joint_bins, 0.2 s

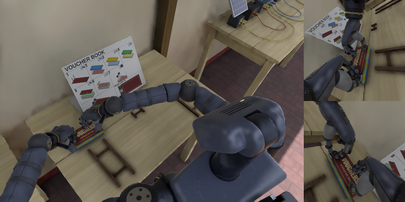R joints 82 -8 -94 71 -120 52 -133, 521 235 54, -4 8 -100, 73 69 3, 33, tips 14 24 122, 21 71 125, 4 74 124, -12 75 122, -27 77 109. L joints 70 82 -82 110 96 -42 -16, 481 335 61, 2 -5 -100, -78 63 -4, 17, tips 14 -29 124, 24 -60 125, 6 -62 125, -10 -40 66, -21 -39 59. Torso joints 620. Base. Camera -34 313 928, 52 -37 -77, -47 -88 10

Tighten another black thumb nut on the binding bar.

128 128 128 128 128 128 128 88 128 127 128 128 128 128 128 128 128 128 128 128 128 128 128 127 125 131 121 146 122 98 0 129 119 124 127 133 126 128 132 126 128 128 127 129 128 127 128 128 128 128
